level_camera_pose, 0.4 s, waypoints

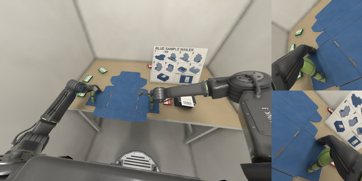R 119 563 384, -1 100 -7, 12 7 99, 96, tips 15 -12 123, 21 106 124, 4 107 125, -13 107 122, -28 104 102. L -308 564 438, 0 100 -6, -13 -6 -99, 96, tips 15 12 123, 21 -106 124, 4 -107 125, -13 -107 122, -28 -104 102. Base. Head 7 49. Camera 583, 0 75 66, 100 0 0
R530641346499600493512507599096t500500500i500500500m500500500r500500500l500500500 L423641359500600494487494401096t500500500i500500500m500500500r500500500l500500500 B500500500 E500500

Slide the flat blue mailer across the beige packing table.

R528641332499600492512508599096m500497501 L421641345500600492487493401096m500505501
